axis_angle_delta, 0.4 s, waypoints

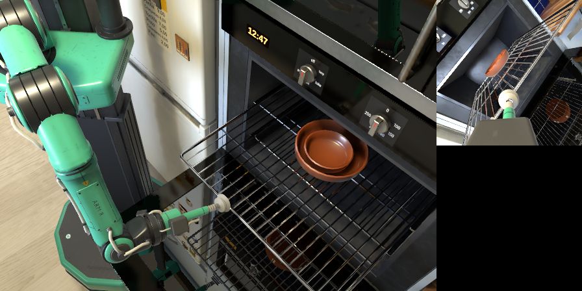R 280 486 -5, -52 82 -23, 68 24 -69, 40. Camera 720 492 800, -60 -4 -80, -8 100 0

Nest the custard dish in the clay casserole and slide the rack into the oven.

position: -4.9 4.8 0.0; rotation: -0.08 0.98 -0.17 0.1
